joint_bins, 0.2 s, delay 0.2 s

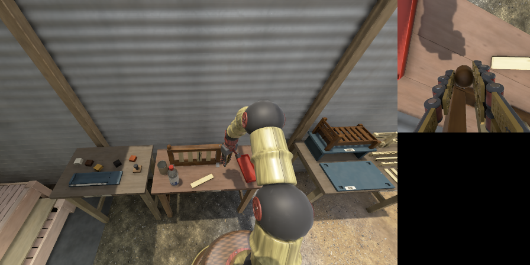R joints 9 29 35 84 1 32 -33, 611 -92 168, 0 0 -100, -39 92 0, 27. Torso joints 261. Camera 59 178 1082, 67 -10 -73, -15 -99 0

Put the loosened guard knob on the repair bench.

129 142 131 120 128 119 110 34 128
